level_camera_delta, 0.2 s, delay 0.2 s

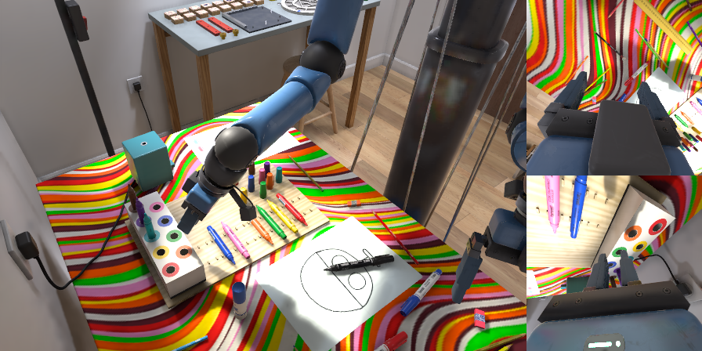R -152 607 523, -48 88 1, -34 -18 -92, 23. L 314 462 256, -15 94 -31, -91 0 42, 94. Base. Camera 711, 0 67 74, 100 0 0

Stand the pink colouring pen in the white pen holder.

R522508508485515472500 L500500500 B500500500
